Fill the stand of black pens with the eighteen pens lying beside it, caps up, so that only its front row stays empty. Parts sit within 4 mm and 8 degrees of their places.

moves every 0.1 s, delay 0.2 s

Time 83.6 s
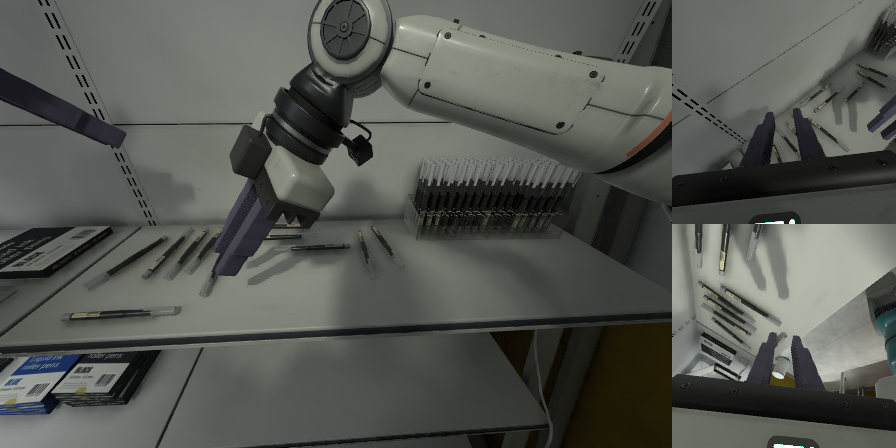C531 R460549309440580497537525411024e568514284 L421516338538567563586500448030e368536271 E513531

R476513495489515502500
R490508499493510501500
R498503500497505501500
hold
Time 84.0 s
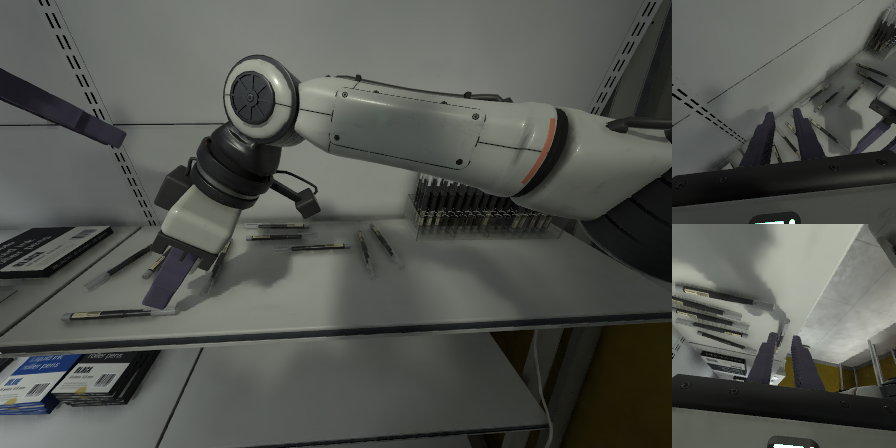C531 R442557305437577494513503401024e556516286 L421516338538567563586500448030e368536271 E513531

hold
hold
R501507501500500500500
R502515501500501500500
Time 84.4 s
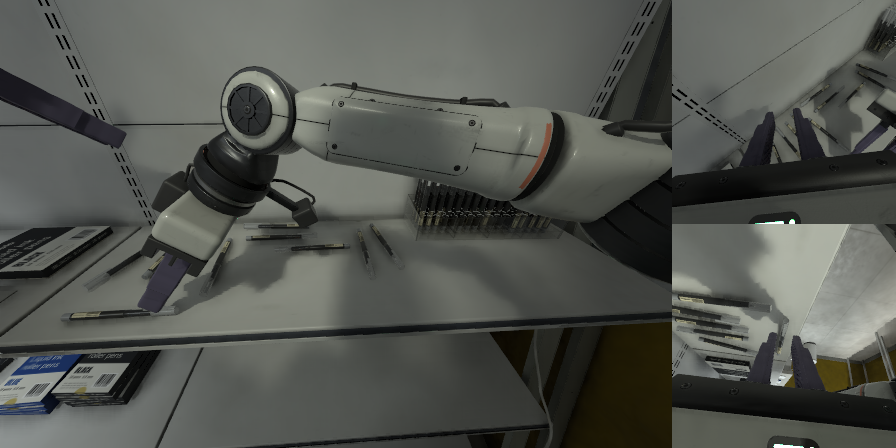C531 R442558305436577495508500400024e556516286 L421516338539567563586500448030e368536271 E513531

R502516500
R501514500
R500510500
R500506500
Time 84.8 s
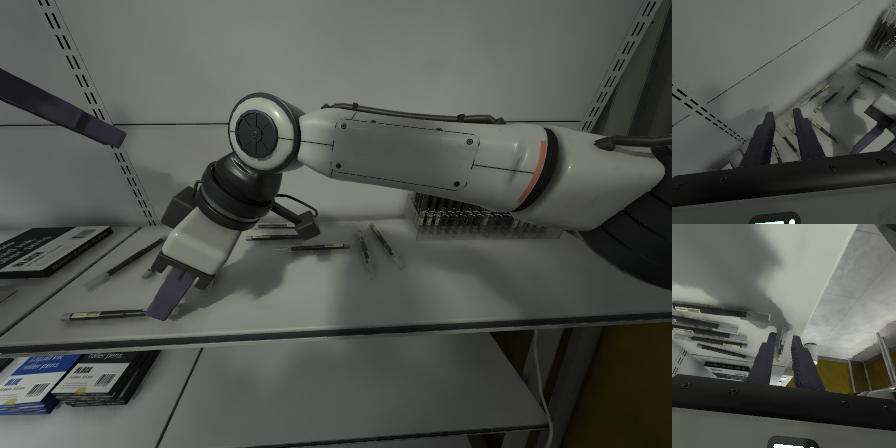C531 R442563305436577495508500400024e557518287 L421516338539567563586500448030e368536271 E513531

R500503500
hold
R500501500500500500476
Re500496499
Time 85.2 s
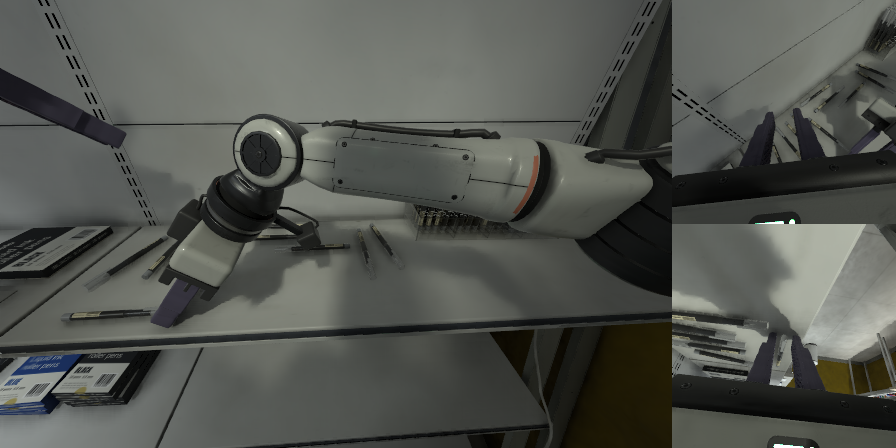C531 R442565305436576495508500400024e558520287 L421516338539567563586500448030e368536271 E513531

hold
hold
hold
hold
hold
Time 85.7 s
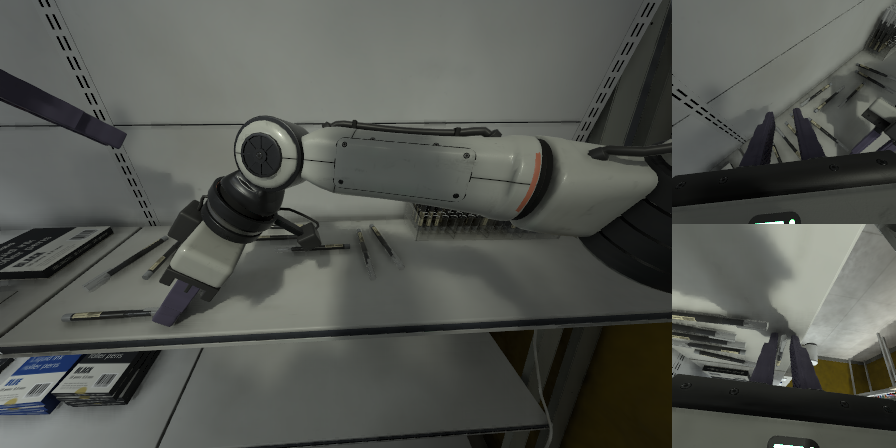C531 R442566305436576495508500400010e558519287 L421516338539567563586500448030e368537271 E513531

hold
R501491500501499500500
R504479500502496499500
R519469503508488497500
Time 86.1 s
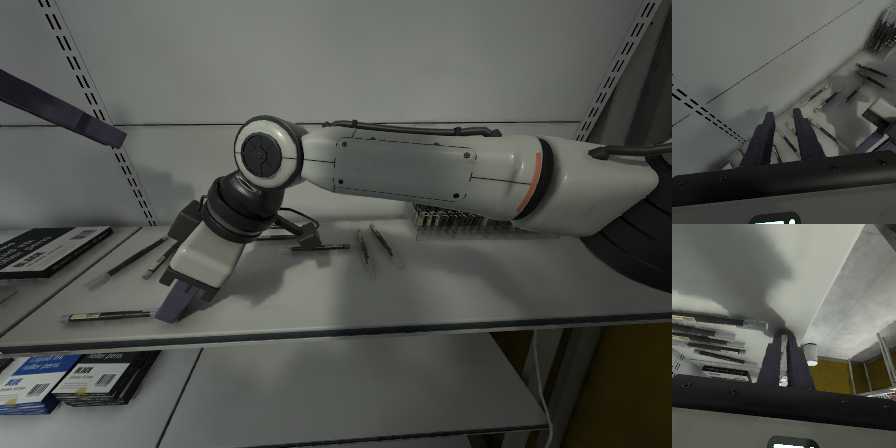C531 R442565305436576495508500400009e558519287 L421516338539567563586500448030e368536271 E513531

R534466506514480495500
R546466509517477493500
R551469510519476492500
R554471511520477492500e523484490
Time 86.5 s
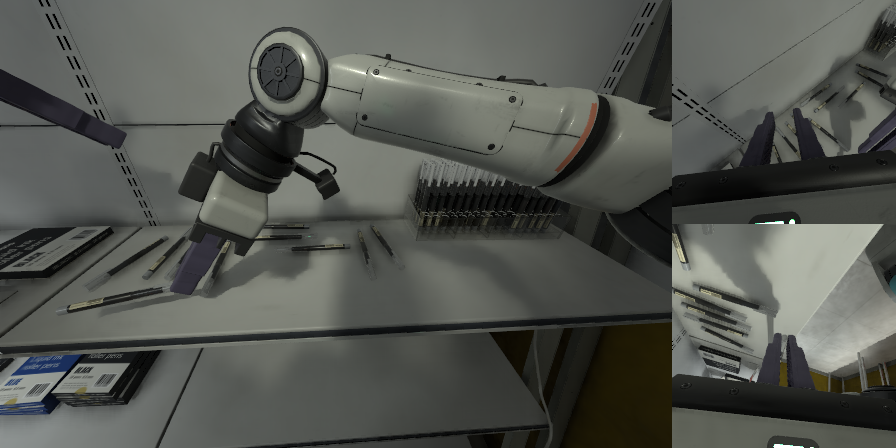C531 R453552306441581494529514405009e561515286 L421516338539567563586500448030e368536271 E513531

R556473512521479492500e527483487
R557474513522481491500e529485486
R558475513523482491500e531487485
R559475514523484490500e534489482
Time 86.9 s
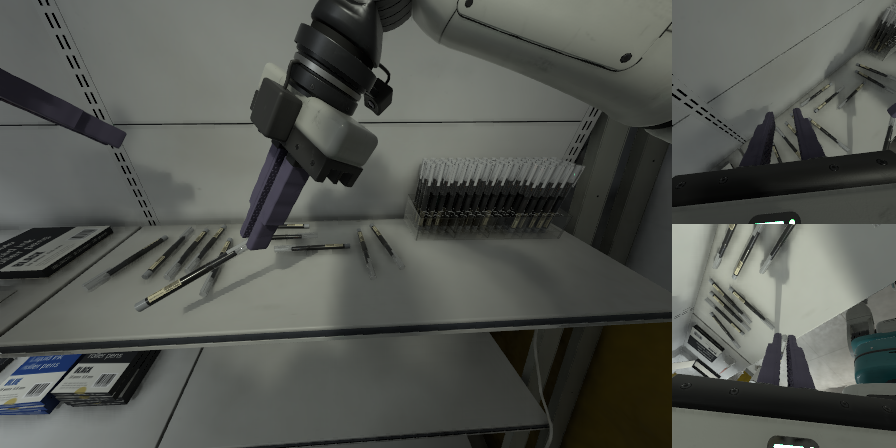C531 R477539311452587503560536428009e571508281 L421516338539567563586500448030e368536271 E513531

R560476515523486490500e536491479
R561477516524489489500
R562479516524491488500
R563480516524494487500
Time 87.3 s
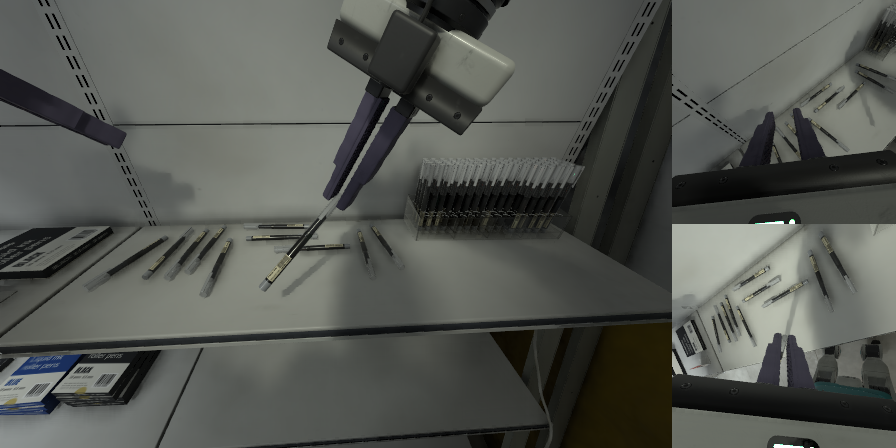C531 R503529318461589525579546459009e587504273 L421516338539567563586500448030e368536271 E513531

R563481516523496486500
R564483517522499484500e532502471
R565485517521502482500e528502471
R565488518520504479500e523504474
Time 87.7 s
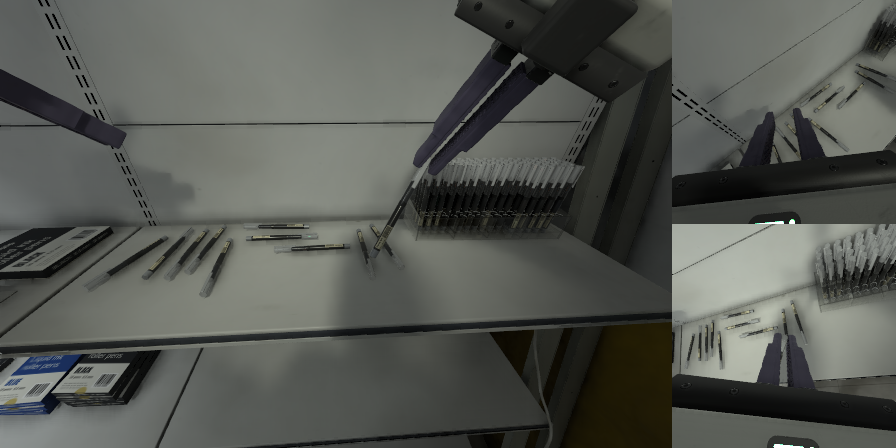C531 R530520325475581553590539483009e603505262 L421516338539567563586500448030e368536271 E513531

R565490519518507477500e518504478
R563495521515509474500e511502485
R558500524513511471500e505501494
R546507527509512473500e497500505
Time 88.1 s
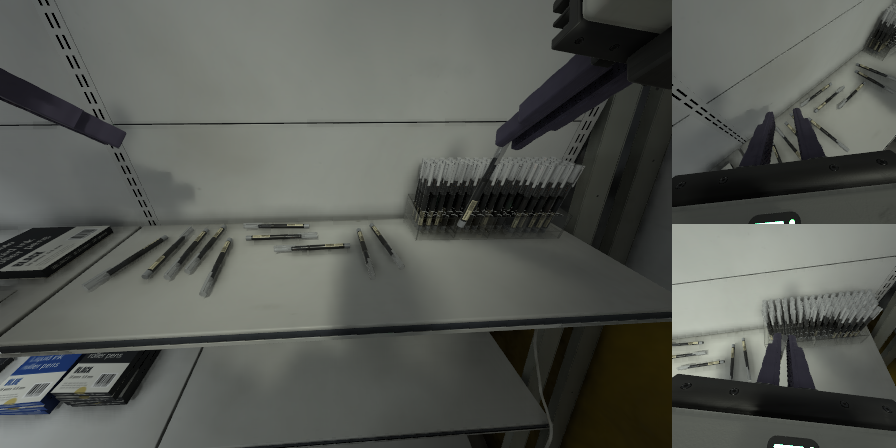C531 R559515333504566575598513484009e614506251 L421516338539567563586500448030e368536271 E513531

R532511528505510477500e491499513
R518511524502507485500e490499514
R507509517501504493500
R501505508500502497500
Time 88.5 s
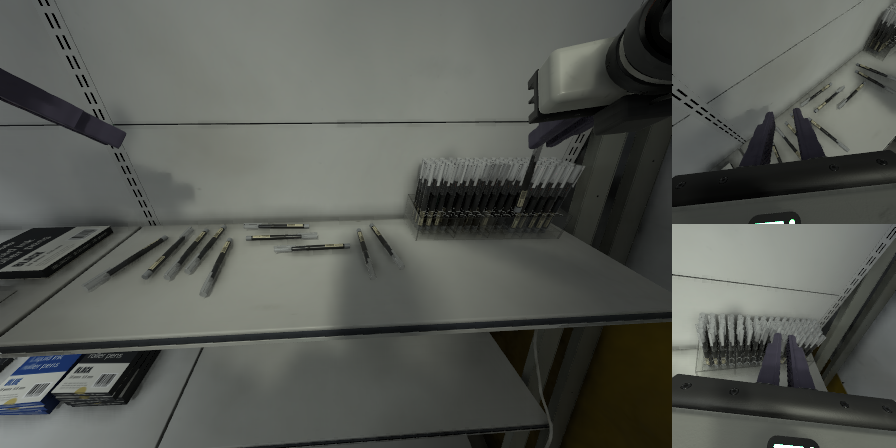C531 R577518344537549579593479470009e614506251 L421516338539567563586500448030e368536271 E513531

R499501503500500499500
R499500501
hold
R500501501
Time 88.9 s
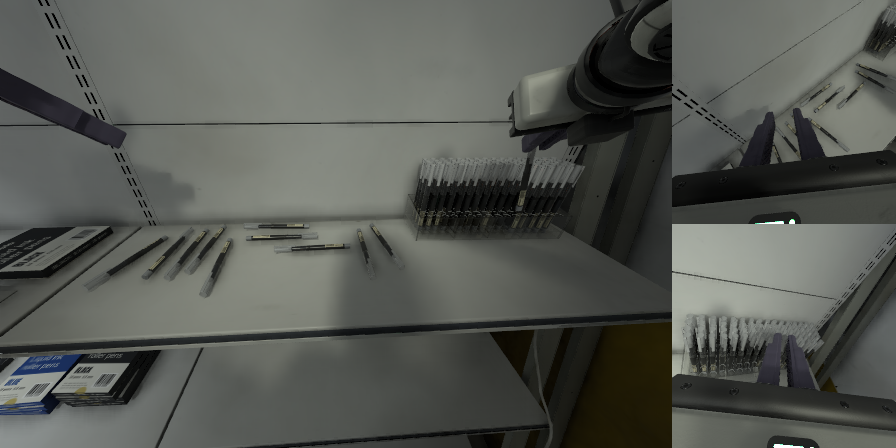C531 R578519348541547578591475467009e611506254 L421516338539567563586500448030e368536271 E513531

R501502509498501501500
R501504516497501501500
R500506512
R500505504
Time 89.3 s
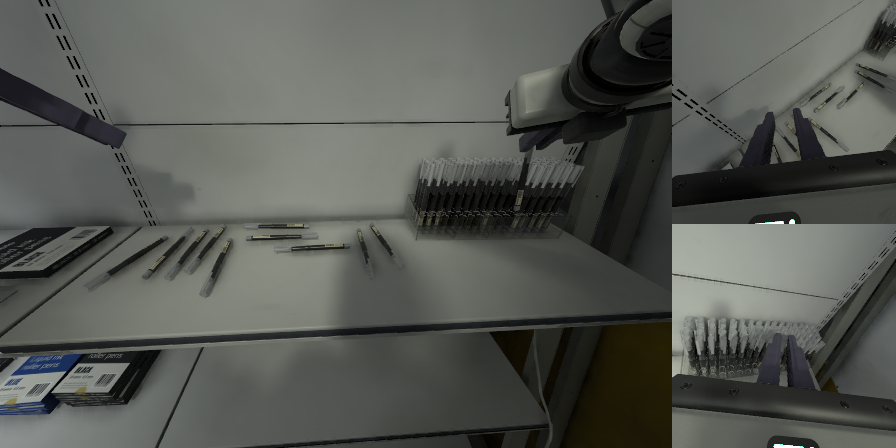C531 R579520350541549577591475467009e611506256 L421516338538567563586500448030e368536271 E513531

R499503499
R498502499500500501500
R499501500499500503500
R503500502498500506500
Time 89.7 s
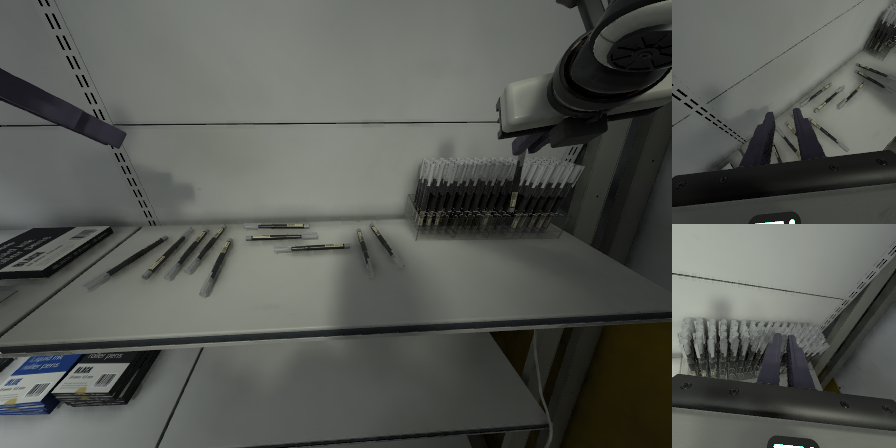C531 R578522352541549577591475467009e610507257 L421516338539567563586500448030e368536271 E513531

R511500504496500511500
R518502506495499516500
R520507506495499517500
R517514504495500514500
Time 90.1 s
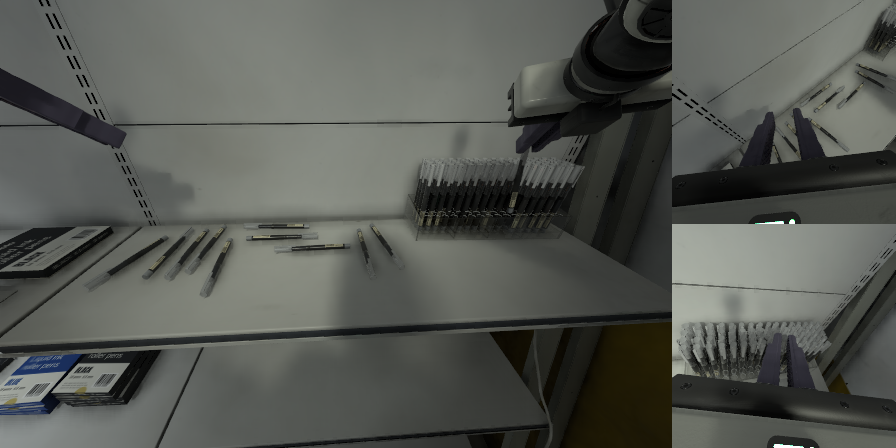C531 R581521353535557575593485468009e611508257 L421516338539567563586500448030e368536271 E513531

R510521503496500509500
R504528502
R502531503e504507499
R503534503
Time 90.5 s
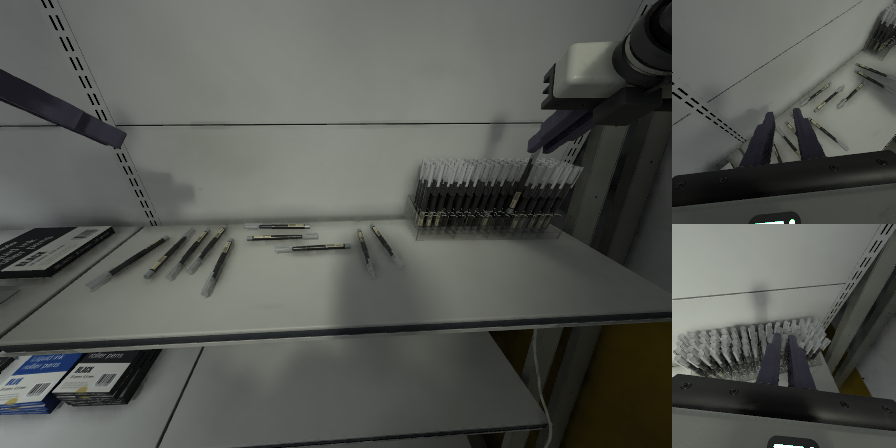C531 R587522355524562574595500469010e616512255 L421516338539567563586500448030e368537271 E513531

R504535504
hold
hold
hold
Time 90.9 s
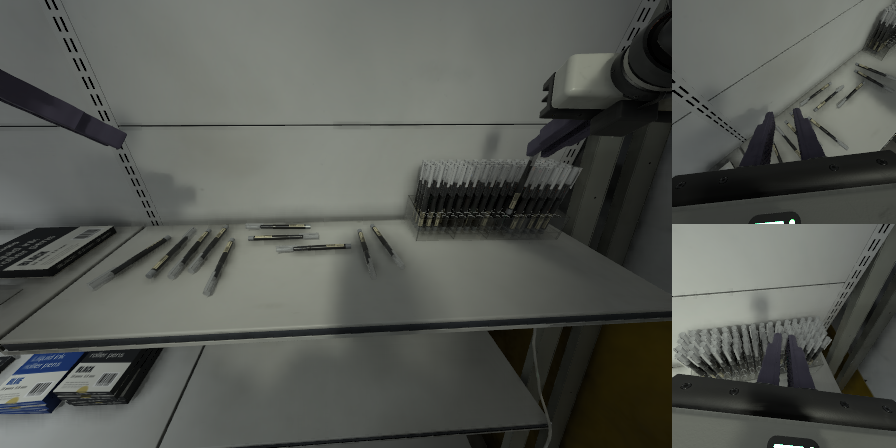C531 R587523354524559577595500469009e618513253 L421516338539567564586500448030e369537272 E513531

R505525506
R505515506
R504506506
R501498504495501500500
R497493500499501496500
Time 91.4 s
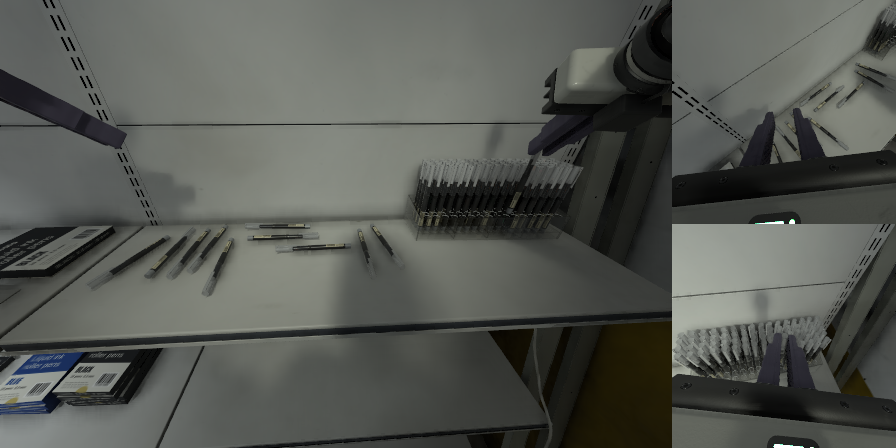C531 R587522354524562575595500469009e616512254 L421516338539567563586500448030e368537271 E513531

R492491496502501492500
R488495490505501489500
R485500487506502487500
R486503486505502487500e495492500
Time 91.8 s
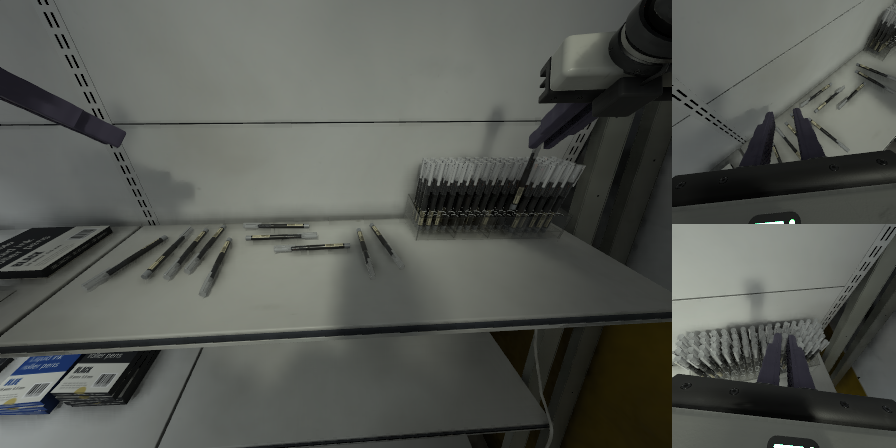C531 R585520354528563573595495468009e613509255 L421516338539567563586500448030e368536271 E513531

R487504488503501489500e495492500
R492503493502501494500
hold
hold
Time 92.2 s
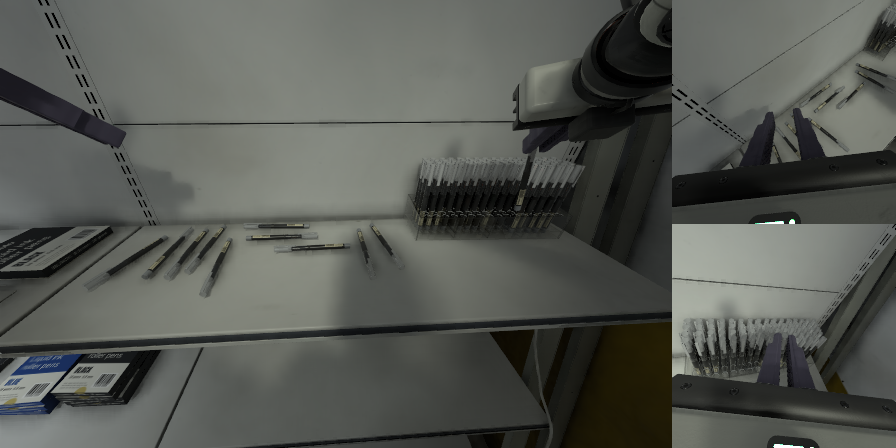C531 R579520348540550577592480465009e611507255 L421516338539567563586500448030e368536271 E513531

hold
R502502509498499500500
R503505516497499500500
R502507513
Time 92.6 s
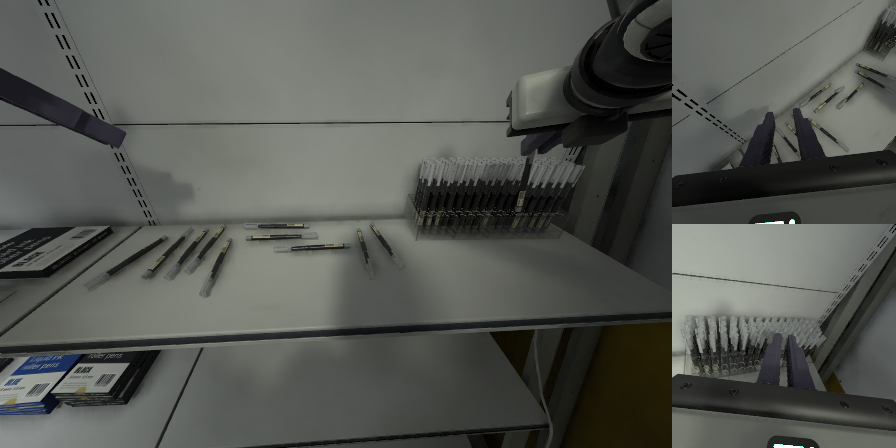C531 R578521348541549577591479464009e611506255 L421516338539567563586500448030e368536271 E513531

R501506504500500499500
R499503499
R498502499
R499502500499500503500
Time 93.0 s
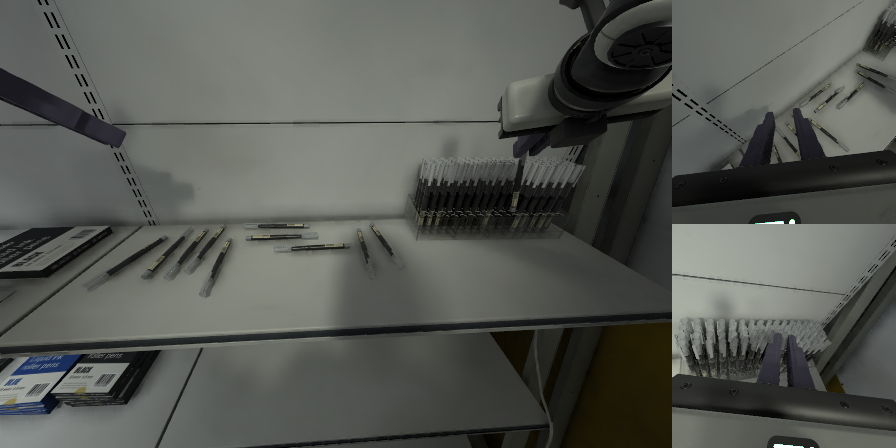C531 R579523352541551575591477466009e610507257 L421516338539567563586500448030e368536271 E513531

R503501501498500507500
R511500503496500511500
R517501505495500515500
R518505505496500516500
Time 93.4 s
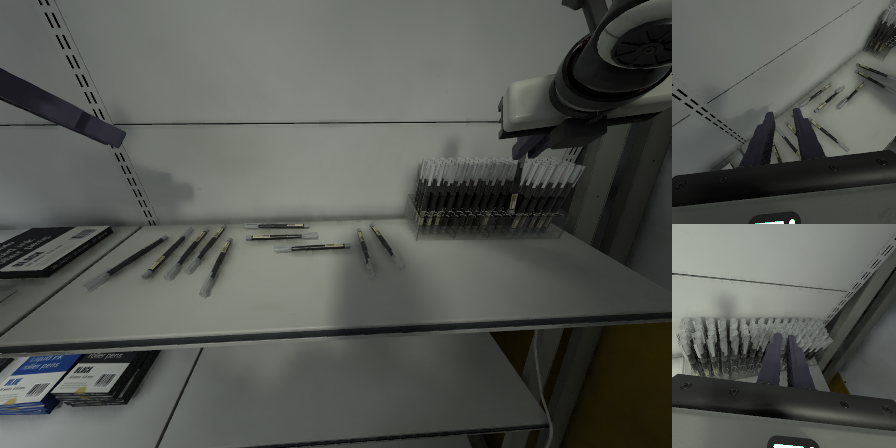C531 R580524352539554575592481466009e610508257 L421516338539567563586500448030e368536271 E513531

R515508504497500514500
R509512502498500508500
R503514500
R499513499e504503497
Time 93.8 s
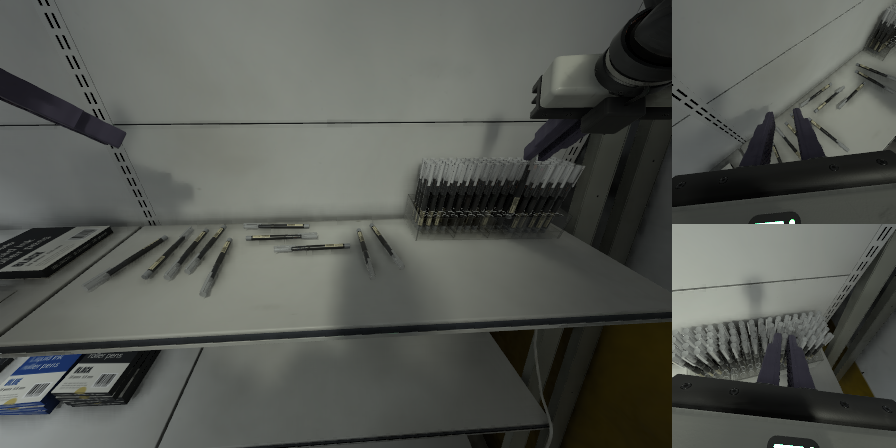C531 R586526354526566571594499467009e614512255 L421516338539567563586500448030e368536271 E513531

R499509500
R500505500
hold
hold
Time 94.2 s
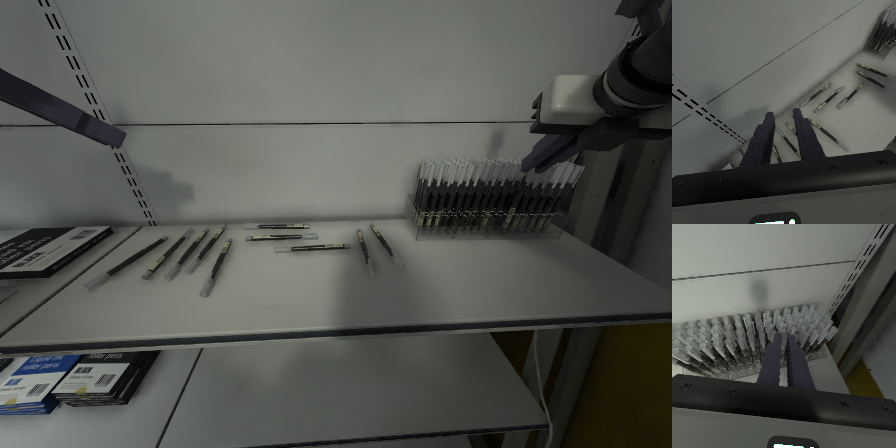C531 R587531354524567570594501466009e616514254 L421516338539567563586500448030e368536271 E513531

hold
R500499500500500500510
R500499500500500500507
hold
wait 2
